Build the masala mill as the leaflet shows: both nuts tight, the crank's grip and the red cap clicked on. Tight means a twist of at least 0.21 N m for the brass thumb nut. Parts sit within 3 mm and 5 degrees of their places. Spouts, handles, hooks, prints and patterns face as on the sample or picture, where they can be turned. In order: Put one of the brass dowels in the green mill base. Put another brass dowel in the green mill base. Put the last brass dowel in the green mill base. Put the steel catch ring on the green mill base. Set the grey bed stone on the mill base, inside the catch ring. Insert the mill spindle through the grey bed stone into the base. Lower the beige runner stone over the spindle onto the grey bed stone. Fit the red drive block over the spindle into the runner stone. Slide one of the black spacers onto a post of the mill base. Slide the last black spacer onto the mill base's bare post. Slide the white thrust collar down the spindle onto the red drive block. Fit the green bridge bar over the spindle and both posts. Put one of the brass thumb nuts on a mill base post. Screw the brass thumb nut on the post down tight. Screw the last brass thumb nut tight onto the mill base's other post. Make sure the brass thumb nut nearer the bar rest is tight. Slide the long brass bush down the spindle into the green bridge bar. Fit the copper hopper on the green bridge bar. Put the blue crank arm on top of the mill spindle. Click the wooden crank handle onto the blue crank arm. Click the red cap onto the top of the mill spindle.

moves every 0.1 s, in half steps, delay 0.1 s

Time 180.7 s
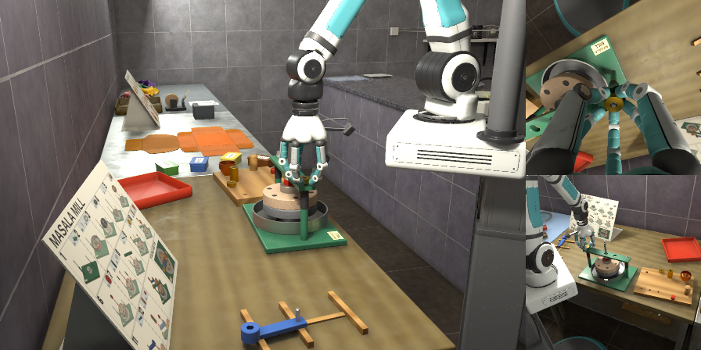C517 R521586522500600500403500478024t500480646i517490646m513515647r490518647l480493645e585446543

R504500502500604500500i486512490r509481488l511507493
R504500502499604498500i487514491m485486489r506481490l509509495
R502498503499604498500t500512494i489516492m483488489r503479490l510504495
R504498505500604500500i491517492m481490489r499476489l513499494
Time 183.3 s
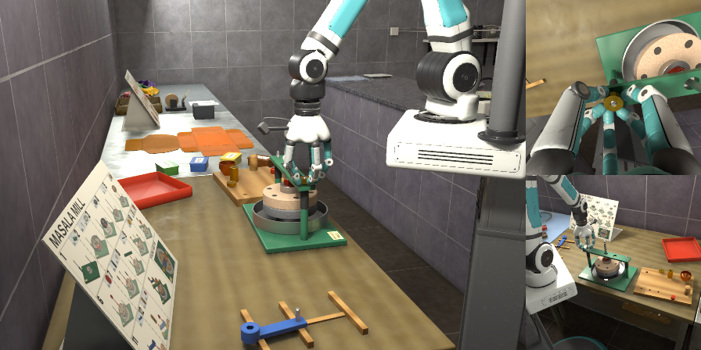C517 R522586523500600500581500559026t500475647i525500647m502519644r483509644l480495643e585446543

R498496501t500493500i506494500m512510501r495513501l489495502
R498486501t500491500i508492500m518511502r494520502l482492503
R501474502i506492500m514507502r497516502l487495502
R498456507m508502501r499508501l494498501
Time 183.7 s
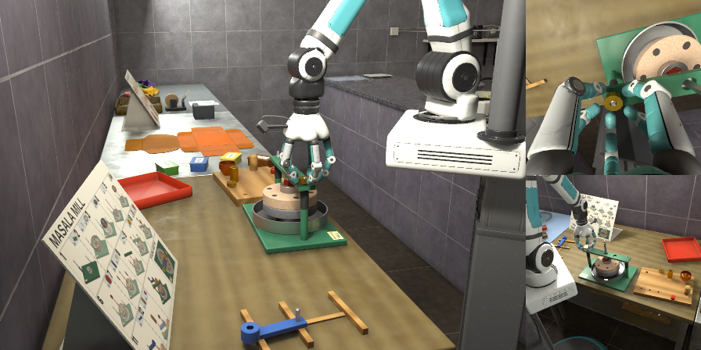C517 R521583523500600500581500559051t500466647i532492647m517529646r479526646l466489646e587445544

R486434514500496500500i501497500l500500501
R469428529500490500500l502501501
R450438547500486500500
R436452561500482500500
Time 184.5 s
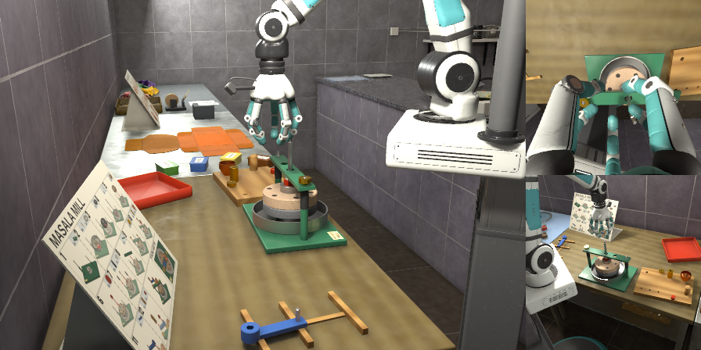C517 R499565544501600499565500576053t500465647i533490647m520528646r479528646l467490647e584446549

R441510587501476502500
R448516589501478502500
R452522588501478502500
R458528589501478502500
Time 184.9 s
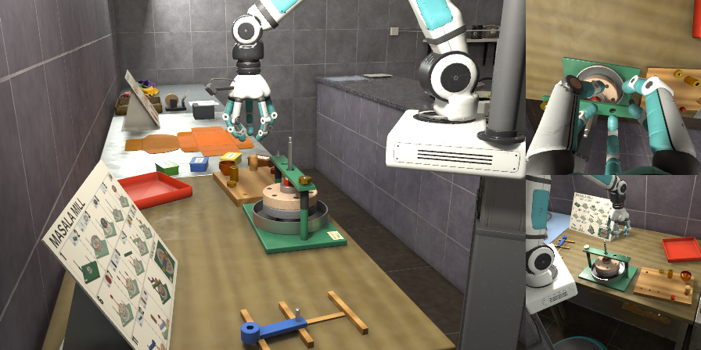C517 R486568563501600500551500586053t500465647i533490647m520528646r479528646l467490647e572450555

R464534590500478500500
R468540592500478500500
R473544592501478502500
R478548589501480502500
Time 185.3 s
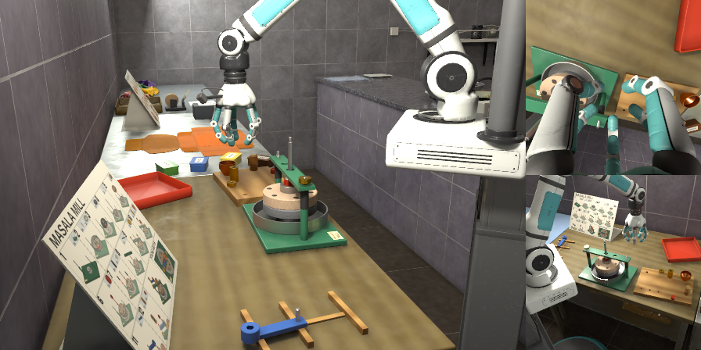C517 R478577583501600499536500593053t500465647i533490647m520528646r479528646l467490647e560458563

R482552588501480502500
R486558585501480502500
R490562581501482502500
R493568579501484502500
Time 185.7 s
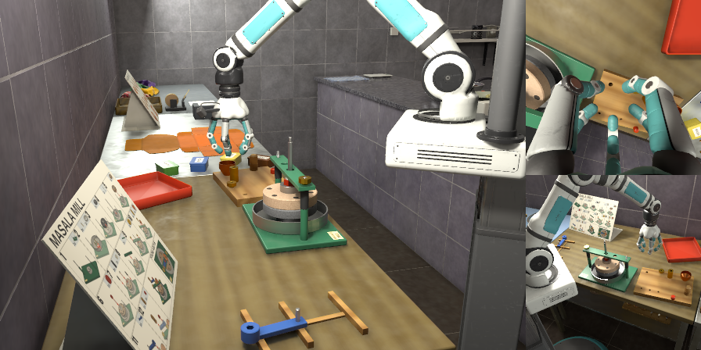C517 R474590601501600500522500598053t500465647i533490647m520528646r479528646l467490647e551467572

R495572575501486502500
R499574564501486502500
R500574551501488502500
R503564536
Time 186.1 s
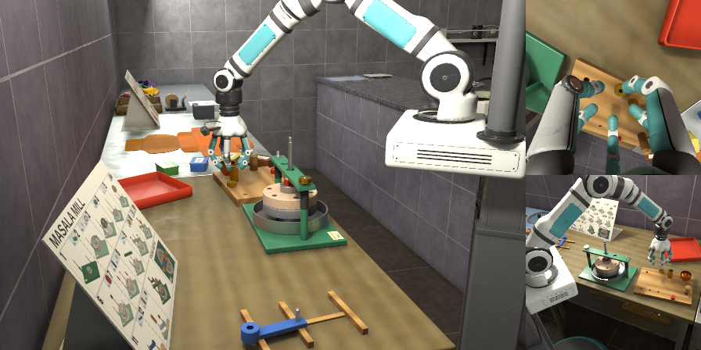C517 R473606615501600500511500599053t500465647i533490647m520528646r479528646l467490647e544479582

R502546519500498500500
R503526508500498500500
R501514502
hold
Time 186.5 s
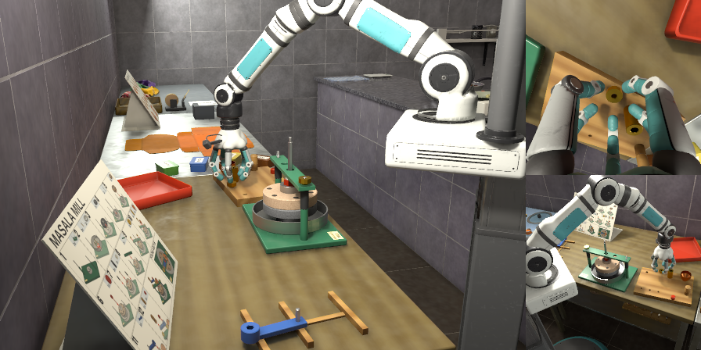C517 R473614618501600500510500600053t500465647i533490647m520528646r479528646l467490647e541484584

hold
R503498500
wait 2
R500504500500500503500t500504500i496501500m499497501r502499501l504501500
R500512500t500506500i495501500m498496501r503497501l506502500
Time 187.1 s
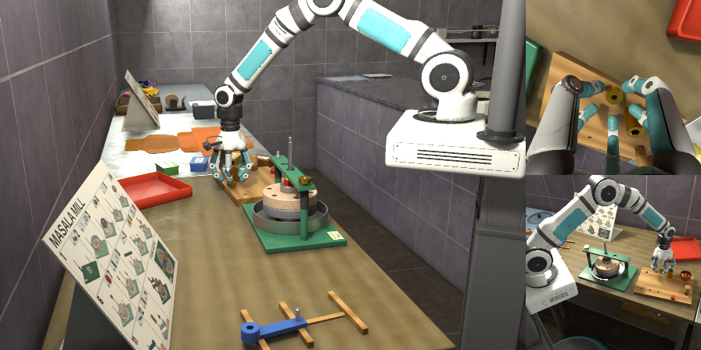C517 R473614618501600500510500599053t500465647i533490647m520528646r479528646l467490647e541484584

R500518500i495501500m498496500
R500518500t500506500i495502500m496495500r503496500l506502500
R501514502t500506500i495502500m496495500r504495500l506502500
R503508500t500506500i495502500m497495500r504495500l506502500
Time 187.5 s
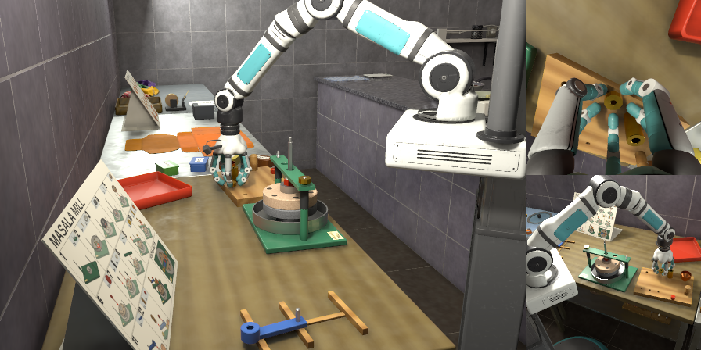C517 R472619618500600500510500599041t500473647i527491647m517523647r482524647l473492647e540487585

R503502500t500506500i495502500m496495500r504495500l506502500
Rt500506500i495502500m496495500r504495500l506502500
Rt500506500i494502500m496495500r504495500l506502500
Rt500501499i494502499m499498499r504495499l506502499
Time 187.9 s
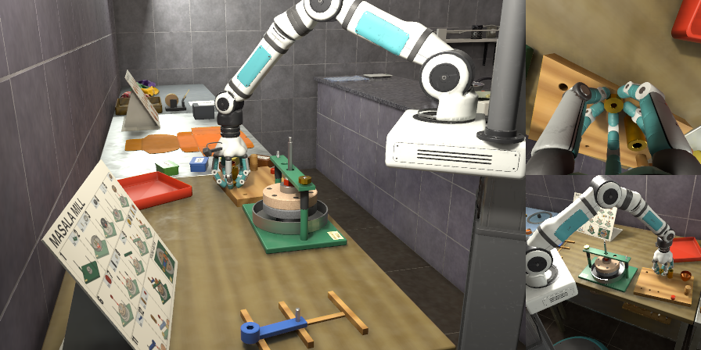C517 R472619618500600500510500599028t500479647i521493647m513519648r487518647l479494648e540487585

Rt500503499i498500499m498497498r501498499l504501498
Rt500508496i492502495m494491494r505492495l510503494
R503498500t500513494i485505491m489485491r509487491l516505491
R503484498500498500500t500515492i481506489m487482488r511484489l520506488
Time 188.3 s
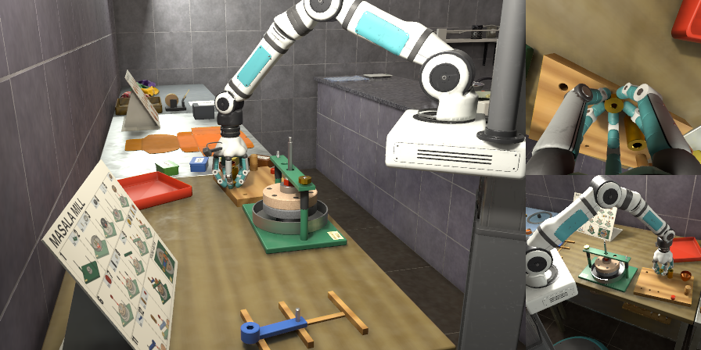C517 R472619618500600500510500600025t500480647i520493647m513518647r488517647l481494647e540487585

R508466494500494500500m488483489
R519442482501486502500l519505489
R532426472500478500500
R542418462500472500500i483507490
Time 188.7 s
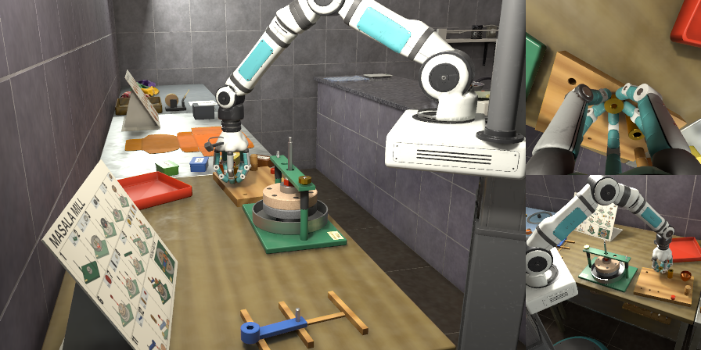C517 R475611615499600500502500600024t500481647i519493646m512517647r488516646l481494647e545477581

R547422456500466500500
R547428453500464500500
R547432453499464498500
R548436455499464498500
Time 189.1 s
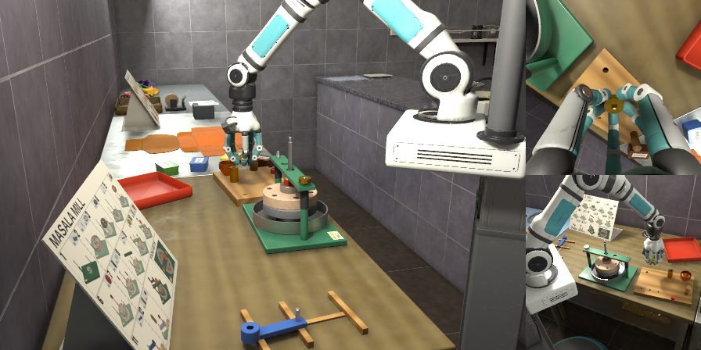C517 R485594605499600500477499597024t500481647i519494646m512517647r488516646l481494647e557463573

R548440455499464498500
R550444453499464498500
R549446452500464500500
R548452455500464500500
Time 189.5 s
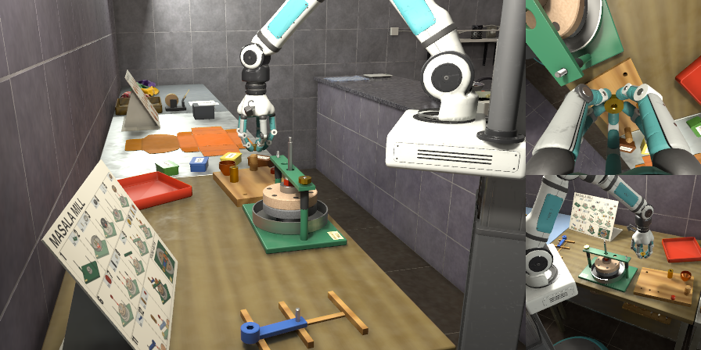C517 R495582595499600500452500588024t500481647i519494646m512517647r488516646l481494647e570453566

R547458456499466498500
R543470458499468498500
R540482463499472498500
R530498474500480500500
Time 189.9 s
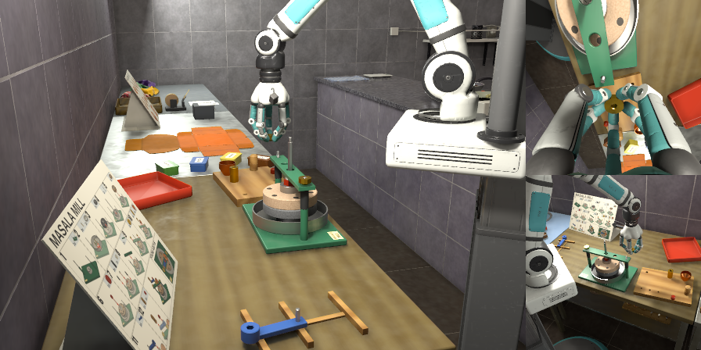C517 R504574586499600500431499573024t500481647i519494646m512517647r488516646l481494647e581447560

R519510485500488500500
R509512493499494498500
R503508498
R501502502
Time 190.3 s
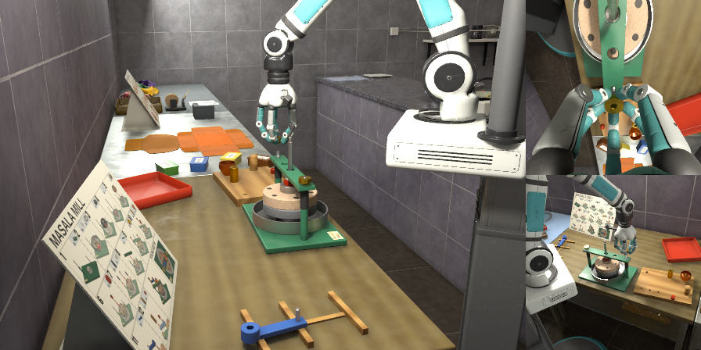C517 R508576582500600500426500567024t500481647i519494646m512517647r488516646l481494647e581447560

hold
Rm490483489
hold
R503500500
R503508500
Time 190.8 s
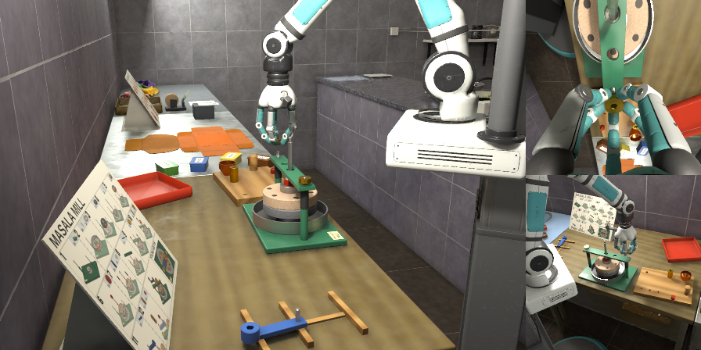C517 R508577583500600500426500567024t500481647i519494646m512517647r488516646l481494647e581447560

R504514502
R504518502
R504518502
R503516500501498502500
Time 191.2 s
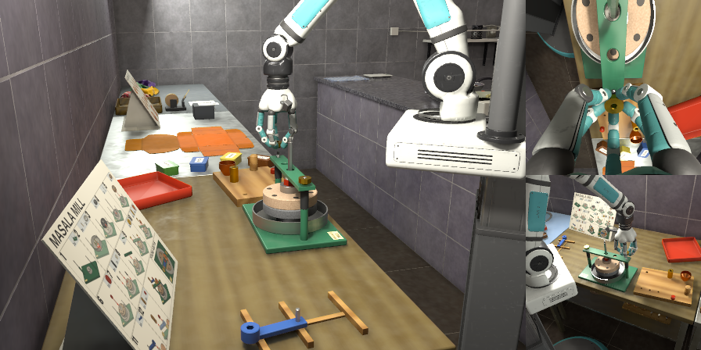C517 R508580583500600500426500567024t500481647i519494646m512517647r488516646l481494647e578448560

R503514500
R503510500
hold
R504498502
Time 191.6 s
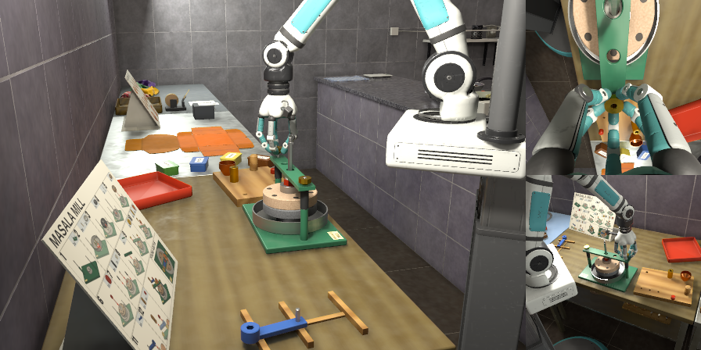C517 R508583583500600500425500566024t500481647i519494646m512517647r488516646l481494647e577449561

hold
R503498500
R503506500
R503512500500502500500
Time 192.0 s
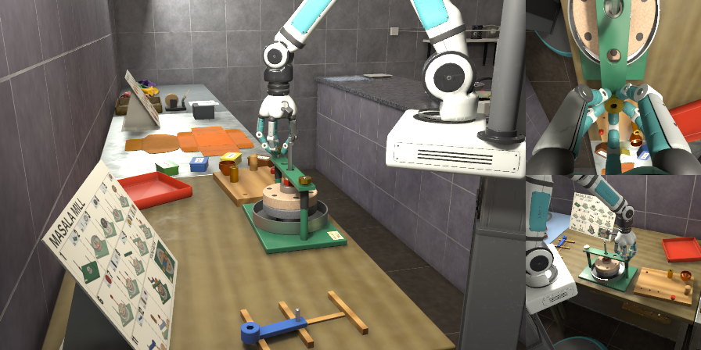C517 R508583583500600500425499566024t500481647i519494646m512517647r488516646l481494647e577449561

R503510500500512500500
R501502502498526501500
R501502502498548501500
R501504502500566500500
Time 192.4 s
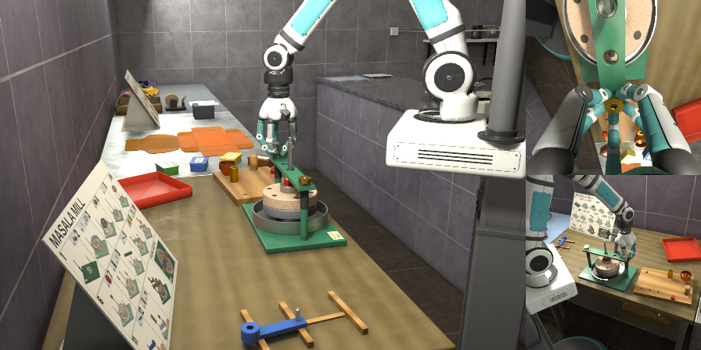C517 R508585583500600500435500576024t500481647i519493646m512517647r489516646l481494647e576449561

R501504502500576500500i483508490m490483490r509485490l519504489
R501502502500582500500
R501502502500584500500
R501504502500582500500
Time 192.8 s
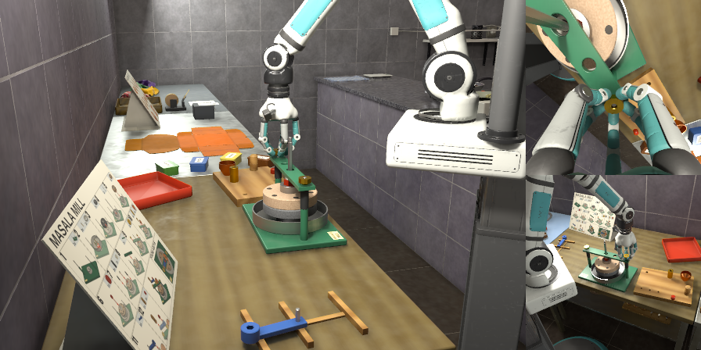C517 R508585582500600500486500599024t500481647i519494646m512517647r488516646l482494647e576449561

R501504502501582502500
R501502502501580502500
R501502502500560500500
R501504502500536500500
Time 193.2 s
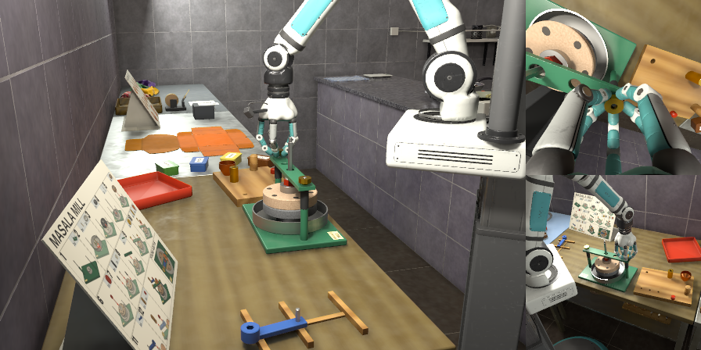C517 R508585582500600500543500590024t500481647i519494646m512517647r488516646l482494647e576449561

R501502502500516500500
hold
hold
R502504503t500508497i491504496m494491496r505492496l510503496
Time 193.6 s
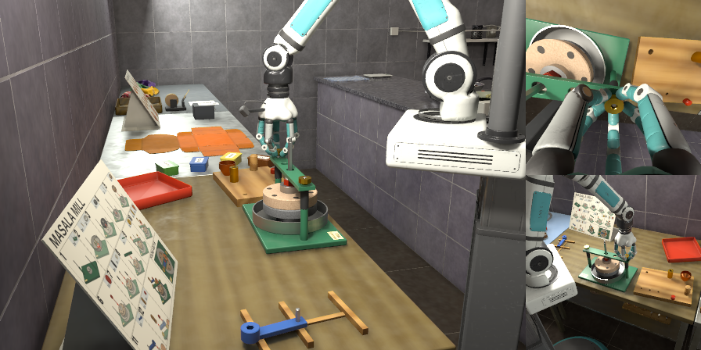C517 R508585582500600500552500585025t500481647i519494646m512517647r488517646l481494647e576449561

R504504505t500500501i499500500m500499500r500499500l501500500
Rt500499500i501500500m501500500r500501500l499500500
R504504505m501501499
R507504505t500500498i501500499r500501499l500500499
R507502509t500500499m501501500r499501500l500500499
R502502519t500496499i505499500m503504500r497504500l496499499
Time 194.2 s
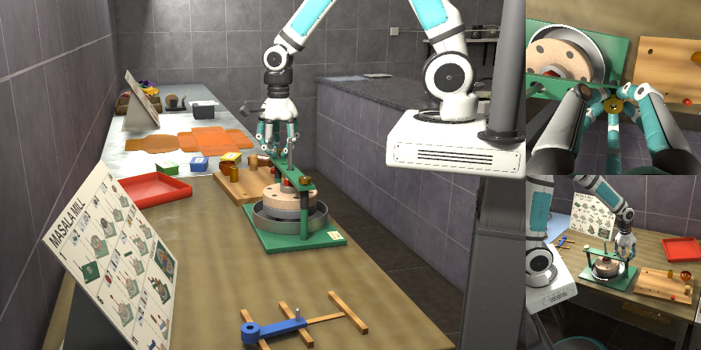C517 R508585583500600500552500585028t500478647i521492646m513518646r488518646l479493647e576449561

R493500526t500492499i509498500m505506500r495507500l492498499
R470500521t500490498i511497500m506508500r493509500l489497499
R452500504t500488498i511497500m507509500r493510500l488497498
R465500472i509497500m506508500r493509500l492497497
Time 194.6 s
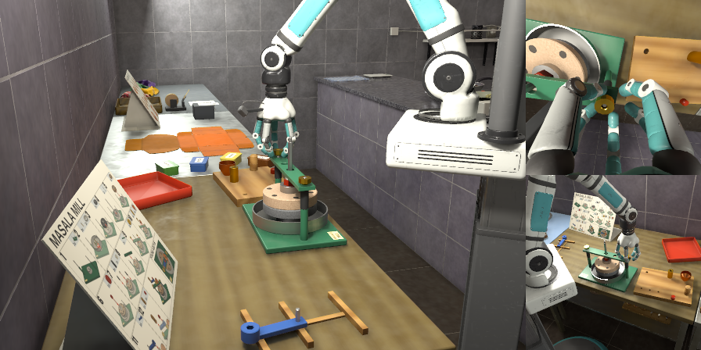C517 R504585586500600500552500585046t500467646i530490646m518524646r482525646l462490648e571451563

R491500446t500496500r496505500l499497497
R531498445t500500501m502503500r497501500l501499499
R556498458l504500501
R566498494r499491499
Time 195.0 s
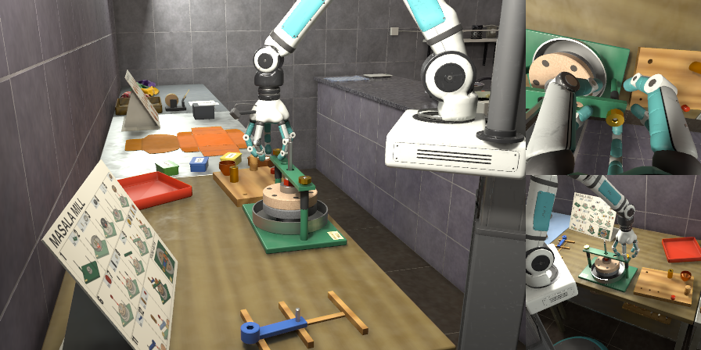C517 R505585577500600501552499585064t500461646i537488646m523531646r477535647l459487645e575449559

R565500528r501497500l503501501
R542502553m492496499r501499500
R509500567i499502500m496498499
R476500560499502498500i494506499m498499500
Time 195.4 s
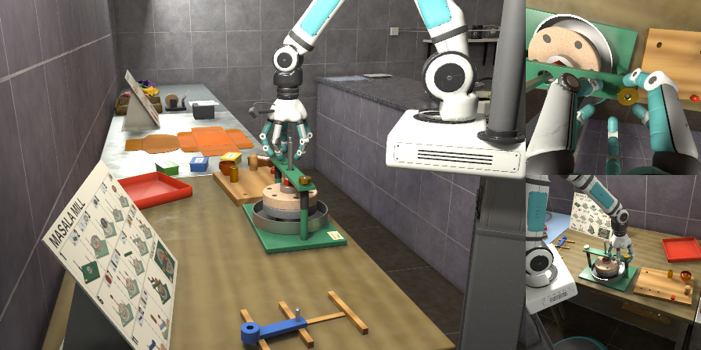C517 R514585583499600500552500586061t500461647i541482647m524531647r477531646l463488646e579448562

R450498540i496504499m499500500
R436498509i499502500
R441500477t500507498i500501500
R465498449t500502499
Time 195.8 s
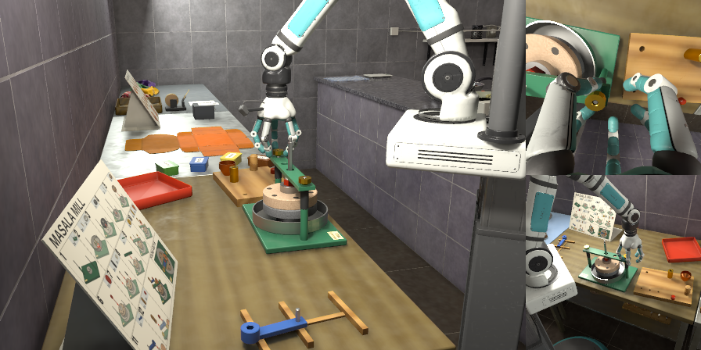C517 R504586588501600500552500585061t500461647i537488646m522531646r477531646l457492647e571452564

R489498435l510499499
R531500442l506499499
R556498458l502500500
R566498494t500499501r500491499
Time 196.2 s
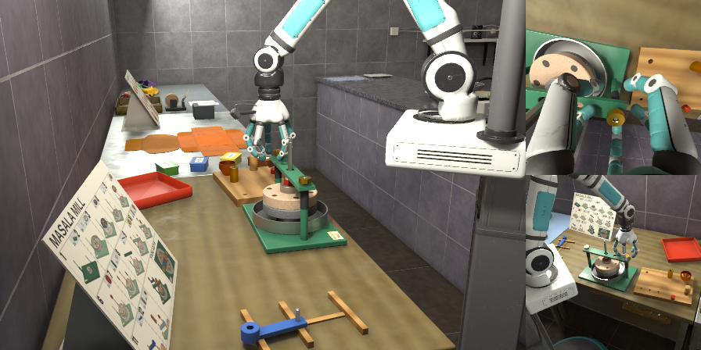C517 R505586577500600500552500585063t500462646i537488646m523531647r477535647l464489646e575449559

R565500528r500497499
R542500553m492496498r500499500
R509498567i499502500m497499499r500501500
R476502560i494506499m499500500
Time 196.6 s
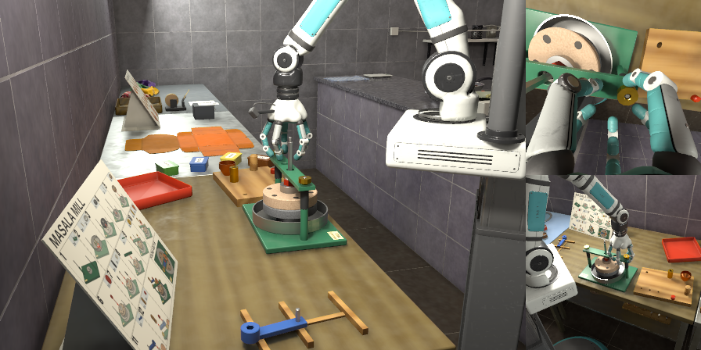C517 R514585583499600500552500585061t500461647i541482647m523531646r477530646l464488646e579448562

R450500540i496504499
R436498509t500507498i499502500
R441500477t500507498i500501500
R464498447t500502499
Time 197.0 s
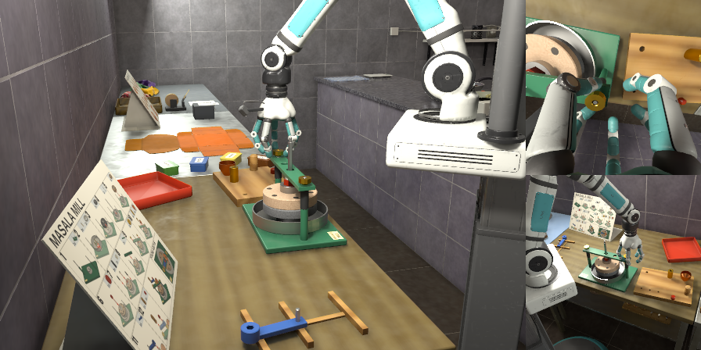C517 R504586588501600500552500585062t500461647i536488646m523531646r477531646l457493647e571452564

R489498435l509496499
R531500442l506498499
R558498460t500499501r498490500l502499500
R566498494r501491499
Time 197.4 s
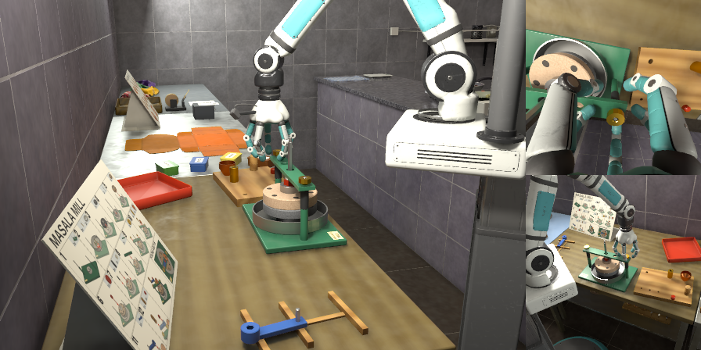C517 R505586577500600500552500585063t500462646i536488647m523531647r476535647l463489646e575449559

R564500526r501497500
R541500552m492496499r501500500
R509498567m496498499r500501500
R477500561i496509499m499499500
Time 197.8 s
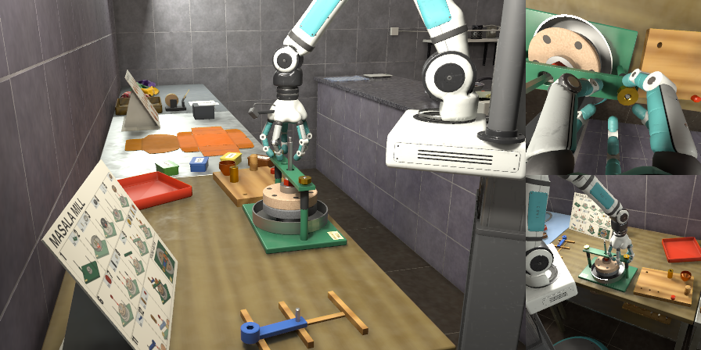C517 R514586583499600500552500585061t500461647i541482648m523531647r478531647l464488647e579448562

R450500540
R436500509t500507498i499501500
R441500477t500506498
R465498449t500502499
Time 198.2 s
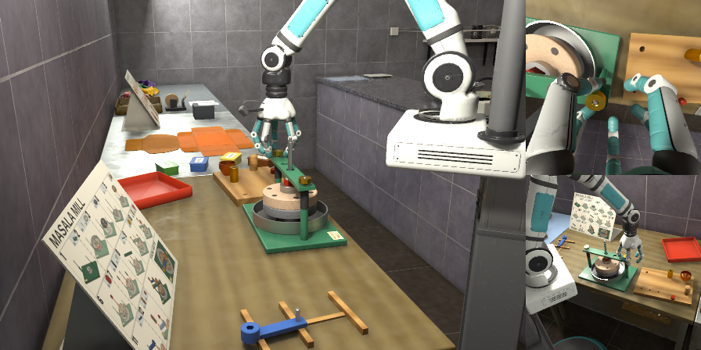C517 R504586588501600499552500585061t500461647i537489647m523531647r477531647l457494647e571452564

R489500435l510493499
R528500442t500499501
R556500458
R568500492r499489499l500501500
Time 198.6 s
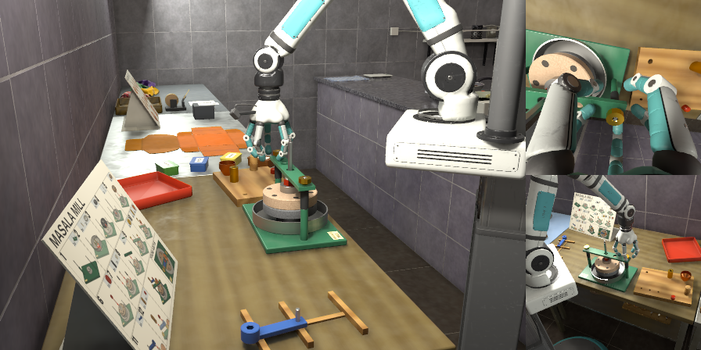C517 R505586577500600500552500585064t500462647i537488647m523531647r477536647l464487647e575449559

R567500527r500497500
R542500553m492496499
R509500567t500500499m496499499
R477502561
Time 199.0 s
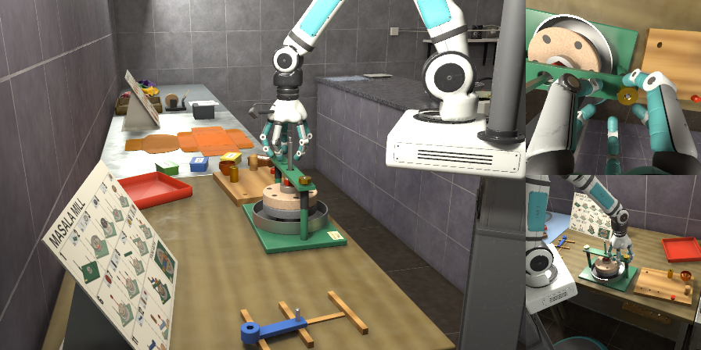C517 R514586583499600500552500585061t500461647i541481648m524531647r477531647l464488647e579448562

R450500540i496506499m499501500
R435498508t500507499i499502499
R441500477t500507499i499500500
R465498449t500502500i500499500
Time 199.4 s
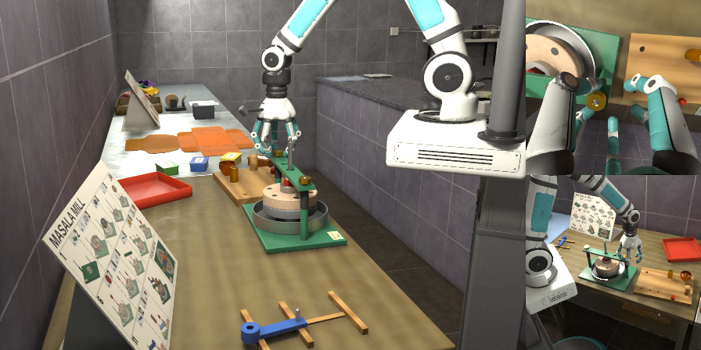C517 R504586588501600500552500585061t500461646i536489646m522531647r477531647l458494647e571452564

R489500435
R528500442t500499500l507496499
R556500458r497491499l502499500
R566502494r499490498
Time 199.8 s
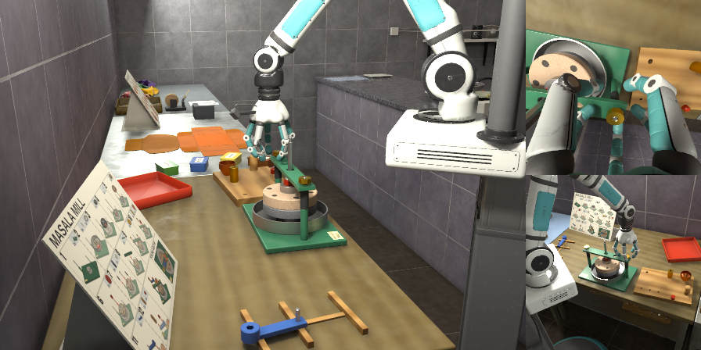C517 R505586577500600500552499585063t500462646i536488647m523531647r477535647l464488647e575449559

R565502528r500497499
R544500552m492496498l499501500
R511500565m497498499r500501500
R477500561i496508499
